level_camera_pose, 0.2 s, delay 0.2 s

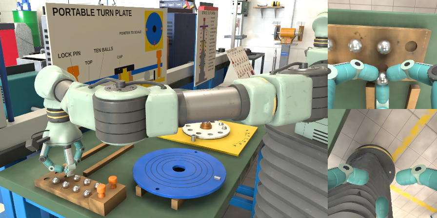R 592 255 1084, 0 100 0, 90 0 -44, 40, tips 0 -28 133, 24 14 133, -24 13 133. L -254 394 665, 1 100 0, -100 1 -4, 14, tips 0 15 132, 13 -7 132, -14 -8 131. Base. Camera 424, 0 31 95, 100 -1 0
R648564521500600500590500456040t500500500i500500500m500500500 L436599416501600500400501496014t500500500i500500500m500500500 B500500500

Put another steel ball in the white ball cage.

Rt500499499 L453591427501600500400501502000t500496498i494503497m505503496
